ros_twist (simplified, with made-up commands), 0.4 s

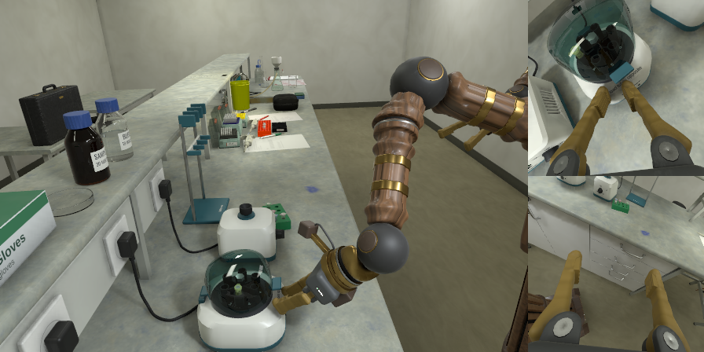R 375 -50 189, 46 74 -49, 85 -52 2, 100. L 357 677 79, 67 28 -69, 32 -94 -7, 20. Camera 2 1026 533, 69 -61 -40, -68 -74 -5

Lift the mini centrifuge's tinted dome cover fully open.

right_twist: {linear: {x: 0.000, y: 0.000, z: 0.000}, angular: {x: 0.00, y: 0.00, z: 0.00}}
right_gripper: {position: 0.100}
left_twist: {linear: {x: 0.022, y: -0.027, z: -0.005}, angular: {x: 0.00, y: -0.01, z: 0.04}}
left_gripper: {position: 0.007}
